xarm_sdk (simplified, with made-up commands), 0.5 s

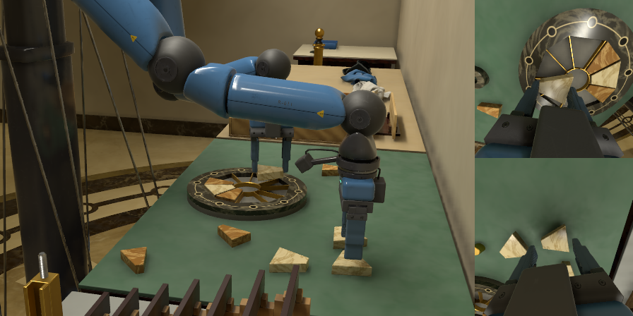R 656 -158 50, 0 0 -100, 27 -96 0, 72. L 416 106 70, 0 0 -100, -91 -41 0, 58. Base. Camera 807 -1057 487, -36 88 -31, 93 38 1
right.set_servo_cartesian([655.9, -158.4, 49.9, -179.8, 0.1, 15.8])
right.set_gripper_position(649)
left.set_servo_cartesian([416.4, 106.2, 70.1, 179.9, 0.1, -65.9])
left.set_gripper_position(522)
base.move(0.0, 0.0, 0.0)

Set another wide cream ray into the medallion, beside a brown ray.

right.set_servo_cartesian([659.4, -160.8, 49.3, -180.0, -0.1, 16.4])
left.set_servo_cartesian([365.7, 105.9, 70.5, 180.0, 0.1, -87.8])
left.set_gripper_position(414)
